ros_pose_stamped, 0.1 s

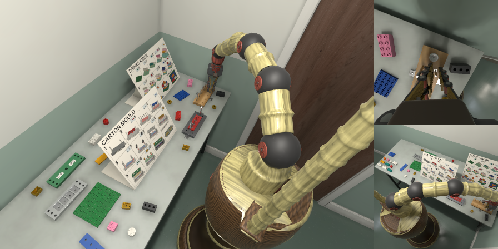R 553 -562 49, 0 0 -100, -85 -52 0, 15. Base. Camera 99 542 993, 31 -58 -75, -81 -58 11
pose: {position: {x: 0.5534, y: -0.5618, z: 0.0491}, orientation: {x: 0.872, y: -0.489, z: -0.001, w: 0.002}}
gripper: {position: 0.0148}
base: {forward: 0.0000, left: 0.0000, turn_left: 0.000}

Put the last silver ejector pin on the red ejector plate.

pose: {position: {x: 0.5532, y: -0.5615, z: 0.0494}, orientation: {x: 0.872, y: -0.489, z: -0.001, w: 0.002}}
gripper: {position: 0.0000}
base: {forward: 0.0002, left: -0.0001, turn_left: 0.000}
